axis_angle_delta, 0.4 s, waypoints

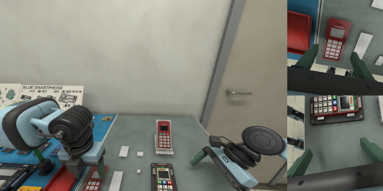R 482 -81 54, -25 50 -83, 89 46 0, 109. L 353 279 72, 0 0 -100, 32 -95 0, 72. Base. Head 22 22. Camera 232 35 437, 86 35 -38, 37 -93 0

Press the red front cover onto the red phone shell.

right position: 0.0 0.0 0.0
left position: -0.7 -0.2 -2.5; gripper: 7.2
